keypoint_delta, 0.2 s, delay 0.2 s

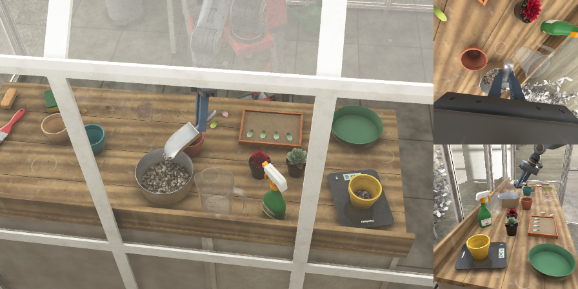R -103 1324 1180, -10 88 -47, 37 -40 -84, 17. Camera 1522, -3 77 64, 100 4 0

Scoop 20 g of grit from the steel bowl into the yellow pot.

R461472455577502510551517535
